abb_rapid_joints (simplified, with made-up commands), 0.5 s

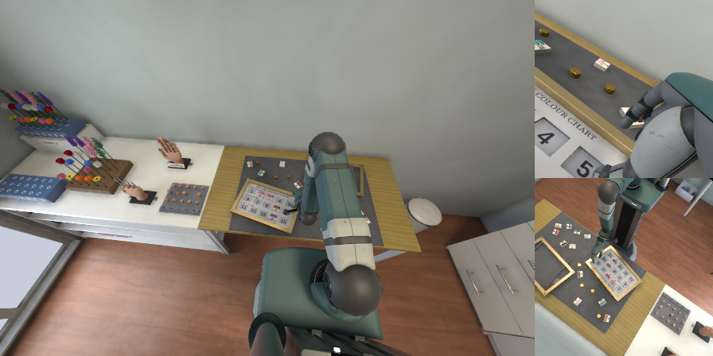R joints -8 71 126 -69 18, 487 89 72, 25 22 -94, 97 -10 24, 32, tips 15 14 125, 15 79 126, 7 43 74. Torso joints 807. Base. Camera 11 181 967, 56 6 -83, 11 -99 0
MoveAbsJ [-8.5,70.5,126.1,-69.1,17.7], v10, fine, tool0;
g_MoveTo 32.4;
Set_thumb [15.3,13.9,124.5];
Set_index [15.1,79.4,125.6];
Set_middle [6.5,43.2,74.5];
Set_torso [806.9];
Set_base [0.0,0.0,0.0];

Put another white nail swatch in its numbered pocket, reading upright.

MoveAbsJ [9.1,73.9,133.1,-82.5,-25.3], v400, fine, tool0;
g_MoveTo 32.8;
Set_thumb [15.4,13.6,124.5];
Set_index [15.2,79.6,125.6];
Set_middle [6.5,43.2,74.6];
